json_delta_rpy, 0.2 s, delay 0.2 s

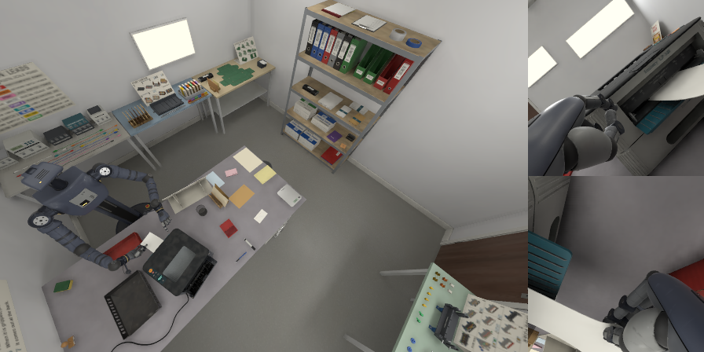R 604 -58 108, 14 99 -3, -13 -1 -99, 0, tips 14 38 125, 21 49 125, 3 49 126, -13 47 122, -28 49 110. L 648 152 131, 53 -22 -82, -76 31 -57, 0, tips 32 -78 94, 29 -110 121, 5 -40 64, -10 -37 59, -22 -37 55. Base. Camera 1481 178 1700, -20 46 -86, 87 49 6

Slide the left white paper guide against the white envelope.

{"right": {"position": {"x": 0.4, "y": 0.1, "z": -0.5}}}
